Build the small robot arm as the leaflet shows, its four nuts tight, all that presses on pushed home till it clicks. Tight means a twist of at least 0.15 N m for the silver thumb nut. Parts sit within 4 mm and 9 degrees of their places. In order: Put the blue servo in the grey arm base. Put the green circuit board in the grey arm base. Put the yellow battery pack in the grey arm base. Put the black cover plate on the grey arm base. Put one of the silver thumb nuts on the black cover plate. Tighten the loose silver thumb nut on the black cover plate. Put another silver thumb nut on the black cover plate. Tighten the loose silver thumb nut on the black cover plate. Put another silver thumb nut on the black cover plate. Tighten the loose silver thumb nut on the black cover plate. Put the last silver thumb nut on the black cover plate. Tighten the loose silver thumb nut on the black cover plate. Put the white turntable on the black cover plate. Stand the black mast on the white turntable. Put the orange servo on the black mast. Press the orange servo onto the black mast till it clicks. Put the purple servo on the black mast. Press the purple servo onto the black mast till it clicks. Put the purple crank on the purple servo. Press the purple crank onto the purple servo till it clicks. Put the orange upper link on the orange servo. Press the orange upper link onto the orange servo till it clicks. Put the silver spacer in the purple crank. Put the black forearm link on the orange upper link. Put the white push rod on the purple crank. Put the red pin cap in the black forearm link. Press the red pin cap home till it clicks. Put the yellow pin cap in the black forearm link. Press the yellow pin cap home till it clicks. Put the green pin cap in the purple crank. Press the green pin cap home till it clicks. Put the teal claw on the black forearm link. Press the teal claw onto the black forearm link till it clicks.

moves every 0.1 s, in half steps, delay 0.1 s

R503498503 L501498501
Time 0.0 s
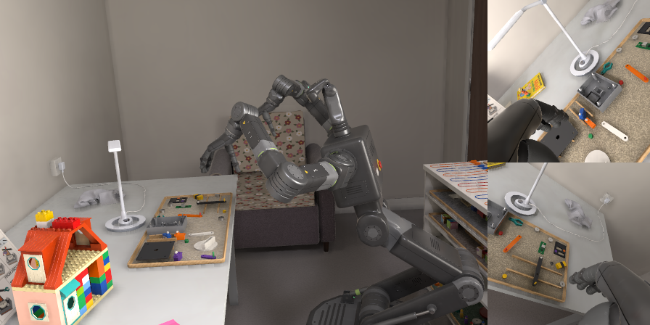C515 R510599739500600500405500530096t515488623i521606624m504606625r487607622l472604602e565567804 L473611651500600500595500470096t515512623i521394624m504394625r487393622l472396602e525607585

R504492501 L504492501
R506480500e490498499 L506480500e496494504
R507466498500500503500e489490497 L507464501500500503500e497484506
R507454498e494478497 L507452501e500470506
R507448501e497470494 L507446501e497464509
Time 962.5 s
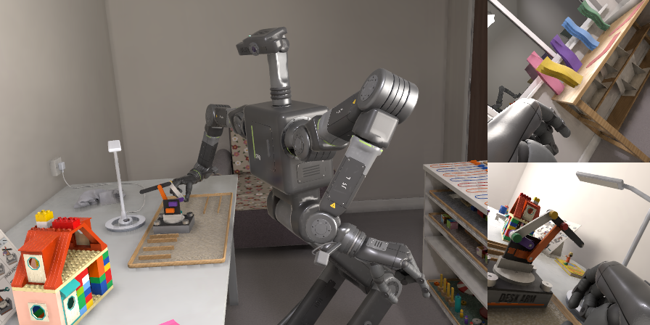C515 R419663727477576440442439446007t517530605i518561605m506544573r490540565l479539559e467578741 L577637469544589491423543548035t515488624i515419625m507456574r490459566l478461560e573538496

R494494492506468522500
R494494492508468521500
R494494492508468521500
R496494490509468520500
R496494490510466521500
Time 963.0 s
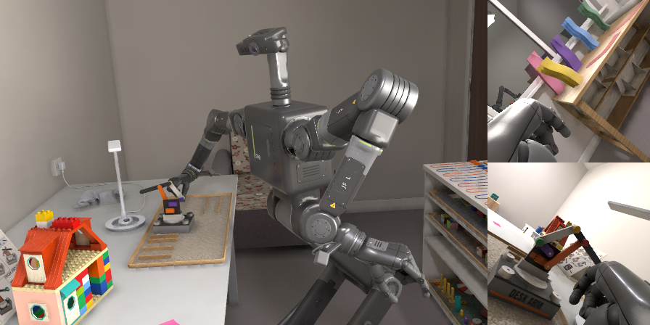C515 R418661725479575438476434429014t517526607i517568608m506544574r490540566l479539559e468584741 L577637469544589491423543548035t515488624i515419625m507456574r490459566l478461560e573538496

R494494492512466520500
R494496492513468518500
R496496490513468518500
R496496490515466517500
R496496490515466517500
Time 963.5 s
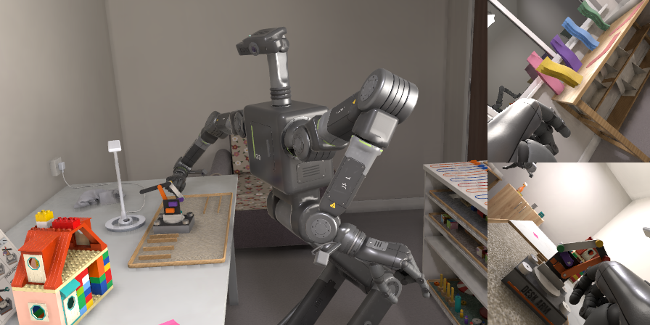C515 R417661723484579441509442419015t517526607i517568608m506544574r490540566l479539560e467587740 L577637469544589491423543548035t515488624i515419625m507456574r490459566l478461560e573538496

R494498492516466515500
R497498492514466514500
R497498492514466514500
R497498492514466514500
R496500493516466512500
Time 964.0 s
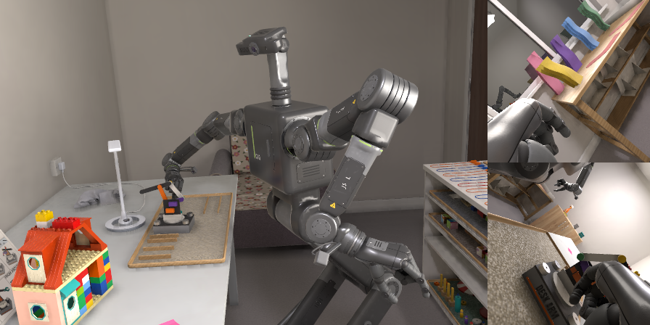C515 R417661721490585448541456420015t517526607i517568608m506544574r490540566l479539560e464588739 L577637469544589491423543548035t515488624i515419625m507456574r490459566l478461560e573538496

R496500493517466511500
R496502490517466511500
R497502492517466511500
R498502493517466511500
R497502494516466510500
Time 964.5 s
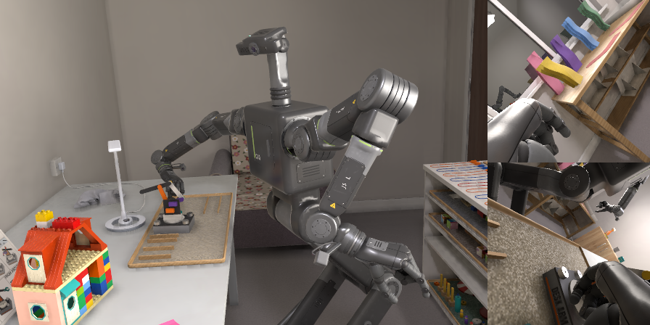C515 R417662720495591459568473432015t517526607i517568608m506544574r490540566l479539560e463587738 L577637469544589491423543548035t515488624i515419625m507456574r490459566l478461560e573538496

R497504494516464510500
R497506494517464508500
R498506496517466508500
R498506496516466507500
R498506496517464505500
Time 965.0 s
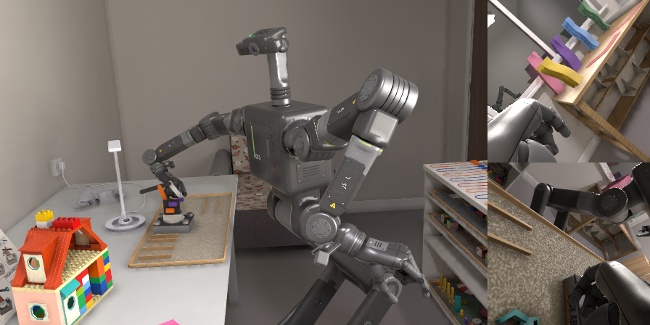C515 R416664720498596471587488453015t517526607i517568608m506544574r490540566l479539560e461587737 L577637469544589491423543548035t515488624i515419625m507456574r490459566l478461560e573538496

R500506497517464505500
R500508497517464505500
R500510497517464505500
R500510497518466504500
R501510499518466504500
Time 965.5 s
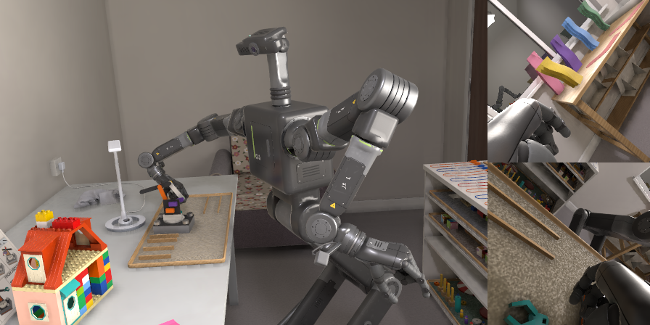C515 R417666720501599486598497482015t517526607i517568608m506544574r490540566l479539560e459588736 L577637469544589491423543548035t515488624i515419625m507456574r490459566l478461560e573538496

R501510499518466504500
R501512499516468504500
R499518499511478503500
R499522499507488501500
R499516499
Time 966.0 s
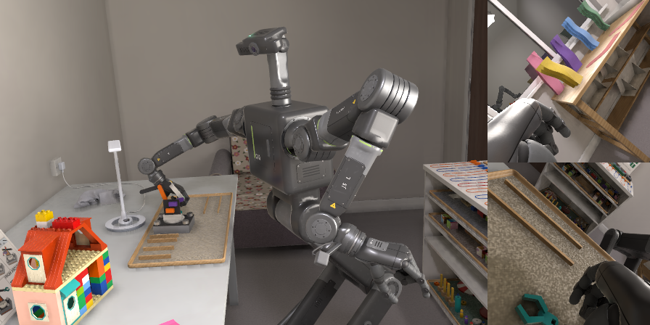C515 R417669720499600499600501506015t517526607i517568608m506544574r490540566l479539560e458590735 L577637469544589491423542548035t515488624i515419625m507456574r490459566l478461560e573538496

hold
hold
hold
R500512500
R500524500500498497500
R499526499
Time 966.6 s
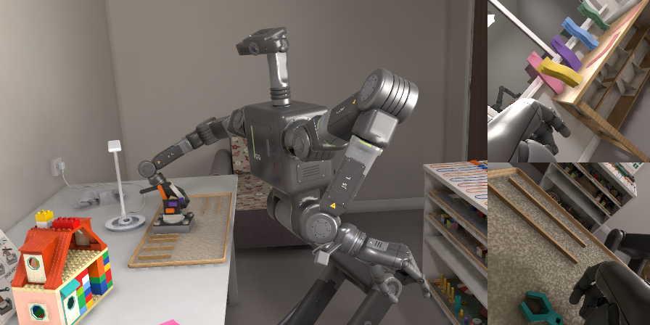C515 R417673720499600500600501508015t517526607i517568608m506544574r490540566l479539560e458592734 L577637469544589491423542548035t515488624i515419625m507456574r490459566l478461560e573538496

R499518499
R499514499
R499514499
R499512499
R500508500
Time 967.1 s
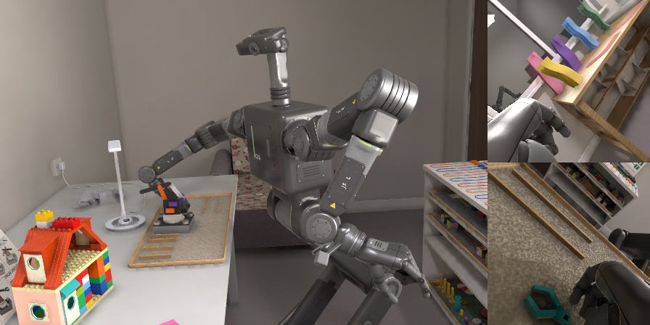C515 R417678720500600500600500509015t517526607i517568608m506544574r490540566l479539560e457595733 L577637469544589492423542548035t515488624i515419625m507456574r490459566l478461560e573538496

R500506500
R499504499
hold
R497500500
hold
